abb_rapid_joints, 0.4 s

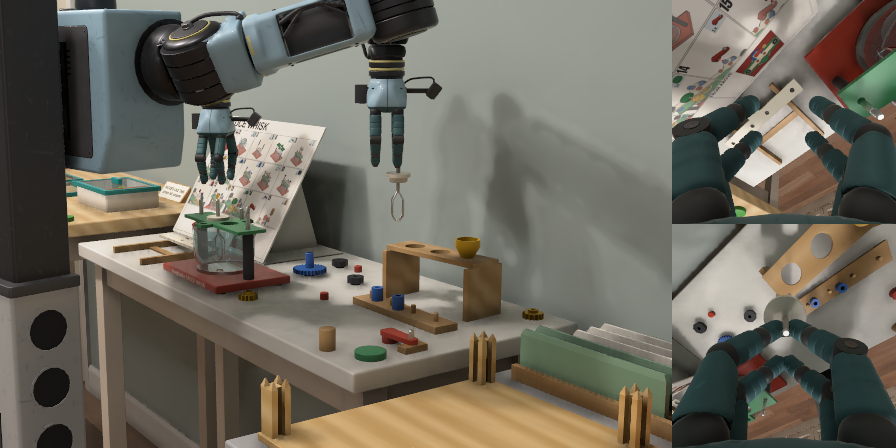R joints 117 51 -113 105 -74 84 7, 467 -215 241, 0 0 -100, -72 -69 -1, 0, tips 18 -7 131, 19 10 132, -19 5 130, -19 -5 130. L joints 107 56 -112 109 -84 79 -95, 458 235 171, 0 0 -100, -82 -57 0, 41, tips 18 29 131, 19 -28 131, -19 -29 131, -19 29 131. Torso joints 716. Base. Camera -755 -1329 430, 69 70 -18, 71 -70 0
T_ROB_R: MoveAbsJ [117.2,50.5,-112.9,105.0,-74.2,84.2,6.6], vmax, fine, tool0;
T_ROB_R: g_MoveTo 0.2;
T_ROB_R: Set_thumb [18.1,-6.5,131.3];
T_ROB_R: Set_index [18.6,9.9,131.8];
T_ROB_R: Set_middle [-18.6,4.9,130.4];
T_ROB_R: Set_ring [-18.6,-5.4,130.1];
T_ROB_L: MoveAbsJ [106.8,55.8,-112.1,108.5,-83.9,79.4,-95.2], vmax, fine, tool0;
T_ROB_L: g_MoveTo 41.2;
T_ROB_L: Set_thumb [18.3,29.0,131.5];
T_ROB_L: Set_index [18.6,-28.5,131.3];
T_ROB_L: Set_middle [-18.6,-28.5,131.2];
T_ROB_L: Set_ring [-18.6,28.6,131.2];
Set_torso [716.2];
Set_base [0.0,0.0,0.0];

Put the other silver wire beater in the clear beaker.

T_ROB_R: MoveAbsJ [116.1,37.7,-106.9,112.1,-71.1,82.0,4.8], vmax, fine, tool0;
T_ROB_R: g_MoveTo 0.0;
T_ROB_R: Set_thumb [18.2,9.5,123.2];
T_ROB_R: Set_index [18.6,-16.1,117.8];
T_ROB_R: Set_middle [-18.6,-16.1,118.2];
T_ROB_R: Set_ring [-18.6,14.3,118.2];
T_ROB_L: MoveAbsJ [106.7,55.8,-112.1,108.5,-84.0,79.2,-95.1], vmax, fine, tool0;
T_ROB_L: g_MoveTo 41.5;
T_ROB_L: Set_thumb [18.3,29.2,131.5];
T_ROB_L: Set_index [18.6,-28.8,131.4];
T_ROB_L: Set_middle [-18.6,-28.9,131.2];
T_ROB_L: Set_ring [-18.6,29.0,131.3];
Set_torso [717.5];
Set_base [-0.2,-0.1,0.0];
